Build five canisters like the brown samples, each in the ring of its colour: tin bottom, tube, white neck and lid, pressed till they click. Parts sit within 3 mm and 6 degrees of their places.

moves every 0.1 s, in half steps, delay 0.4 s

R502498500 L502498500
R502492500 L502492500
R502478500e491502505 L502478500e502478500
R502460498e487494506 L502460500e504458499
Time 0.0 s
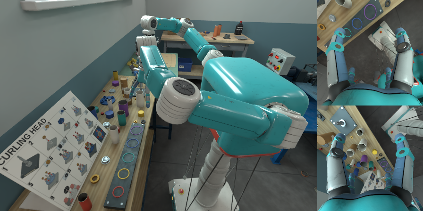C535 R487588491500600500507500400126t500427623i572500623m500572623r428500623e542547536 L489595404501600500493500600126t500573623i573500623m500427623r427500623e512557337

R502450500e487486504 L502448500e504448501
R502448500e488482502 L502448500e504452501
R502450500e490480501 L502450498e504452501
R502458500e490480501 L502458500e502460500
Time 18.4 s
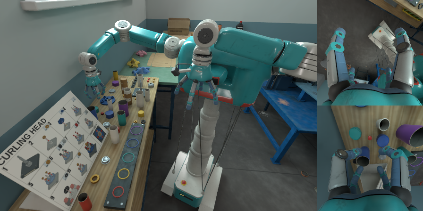C535 R409627459500600500558499419055t500466623i534500623m500534623r466500623e448549514 L533578377500600501412500547126t500573623i573500623m500427623r427500623e603539361

R510498487 B500500500
R519496476
R529496461500502500500
R537498448
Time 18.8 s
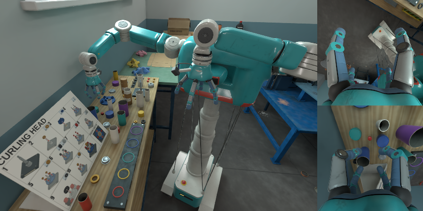C535 R409627459500600500558499419055t500466623i534500623m500534623r466500623e448549514 L533578377500600501412500547126t500573623i573500623m500427623r427500623e603539361

R547512435500502500500
R549528432502504500500
R542554443
R527574461
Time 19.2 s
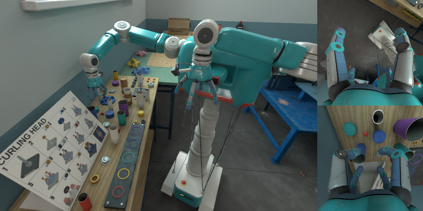C535 R413627453500600499557499418055t500466623i534500623m500534623r466500623e448550512 L533578377500600501412500547126t500573623i573500623m500427623r427500623e603539361

R517580480
R507570493
R504552499500502502500
R502538500
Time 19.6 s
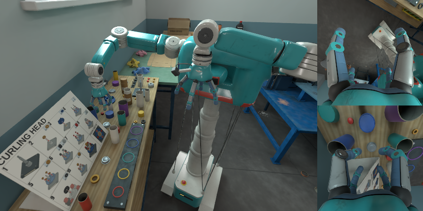C535 R422636439500600500556500417055t500466623i534500623m500534623r466500623e444555504 L533578377500600501412500547126t500573623i573500623m500427623r427500623e603539361

R502524500
R500514502
R500506502
hold
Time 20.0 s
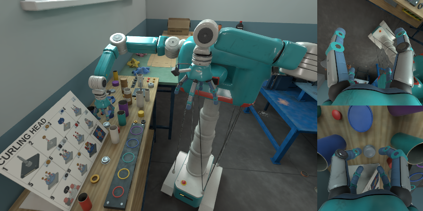C535 R424649437500600501556500417055t500466623i534500623m500534623r466500623e443563499 L533578377500600501412500547126t500573623i573500623m500427623r427500623e603539361

hold
R502498500
hold
hold
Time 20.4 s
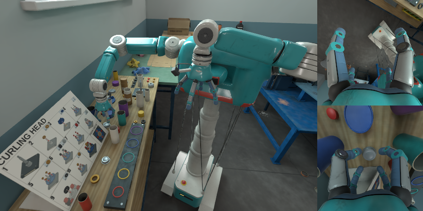C535 R424654437500600500555500417055t500466623i534500623m500534623r466500623e443566497 L533578377500600501412500547126t500573623i573500623m500427623r427500623e603539361

hold
hold
R500496500
hold
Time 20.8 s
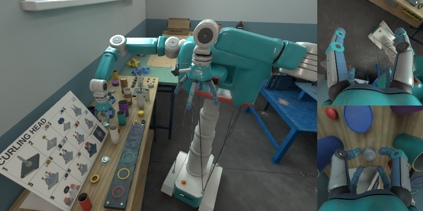C535 R424654437500600500555500417055t500466623i534500623m500534623r466500623e443566497 L533578377500600501412500547126t500573623i573500623m500427623r427500623e603539361

hold
hold
R498508498
R495518495
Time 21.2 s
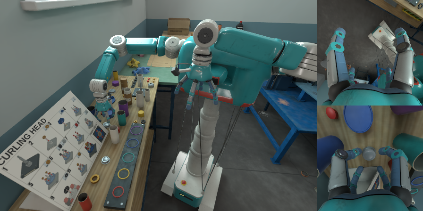C535 R424654437500600500555500417055t500466623i534500623m500534623r466500623e443566497 L533578377500600501412500547126t500573623i573500623m500427623r427500623e603539361

R495528495
R496532498
R500530500
R502520500
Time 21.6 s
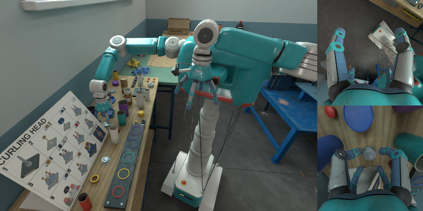C535 R424655437500600500555500417055t500466623i534500623m500534623r466500623e443566497 L533578377500600501412500547126t500573623i573500623m500427623r427500623e603539361

R500512500
R500506502
hold
hold
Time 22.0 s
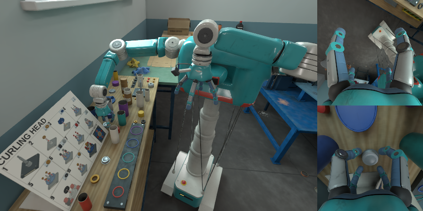C535 R423662436500600500555500417055t500466623i534500623m500534623r466500623e443571494 L533578377500600501412500547126t500573623i573500623m500427623r427500623e603539361

hold
R502498502t500509500i492500500m500492500r508500500
R504500502t500512500i488500500m500488500r512500500
Rt500512500i488500500m500488500r512500500
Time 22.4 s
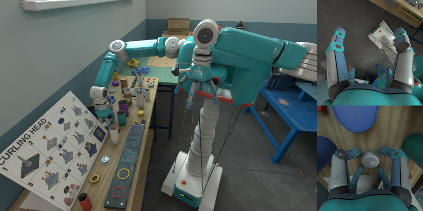C535 R423664436500600500555500417055t500466623i534500623m500534623r466500623e443572494 L533578377500600501412500547126t500573623i573500623m500427623r427500623e603539361

Rt500503499i496500499m500496499r504500499
Rt500505497i492500497m500491496r508500497
Rt500507496i490500495m500489495r509500495
Rt500507497i491500496m500490496r509500496
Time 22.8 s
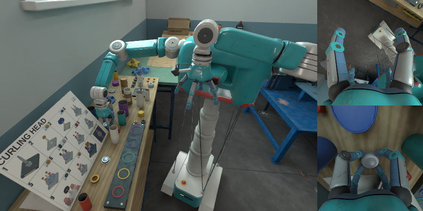C535 R423664436500600500555500417042t500473623i529500623m500529623r471500623e443572494 L533578377500600501412500547126t500573623i573500623m500427623r427500623e603539361

Rr508500497
R500494500i492500497
R500482500
R500466502
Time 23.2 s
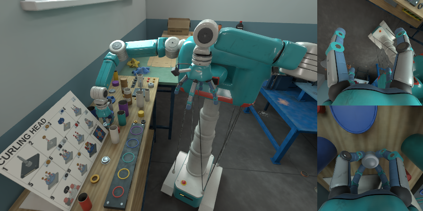C535 R423664436500600500555500417037t500476623i525500623m500526623r475500622e443572494 L533578377500600501412500547126t500573623i573500623m500427623r427500623e603539361

R500446502
R500430502
R504414502e502450518 Le500500500
R508406497500498500500
R526412483500492498500
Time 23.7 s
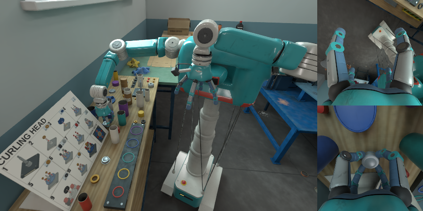C535 R423661436500600500555501417036t500476623i525500623m500526623r475500622e443570495 L533578377500600501412500547126t500573623i573500623m500427623r427500623e603539361

R546426468500486498500
R563454452500482500500
R570478438500480500500
R571492432500478500500
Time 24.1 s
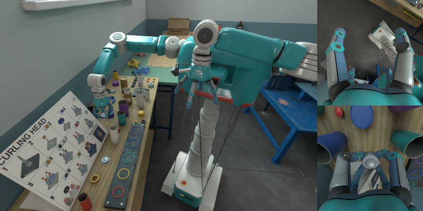C535 R423644436499600500556501417036t500476623i525500623m500526623r475500622e443561498 L533578377500600501412500547126t500573623i573500623m500427623r427500623e603539361

R570496428500478500500
R566498424498476500500
R562498423498476500500
R557498419500478500500
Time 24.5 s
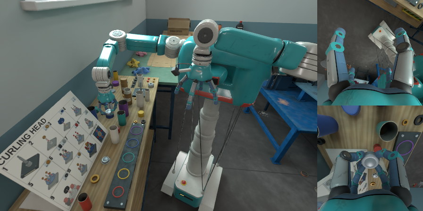C535 R434634427500600500564500423036t500476623i525500623m500526623r475500622e443559494 L533578377500600501412500547126t500573623i573500623m500427623r427500623e603539361

R551500416500478500500e520516410
R545506413498478500500e526514409
R541510413498478500500
R537520414500478500500
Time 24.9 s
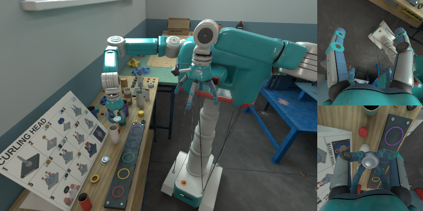C535 R448633411500600500577500436036t500476623i525500623m500526623r475500622e443564479 L533578377500600501412500547126t500573623i573500623m500427623r427500623e603539361

R531528417500480502500
R523540432498484502500
R514544449498488500500
R507542473
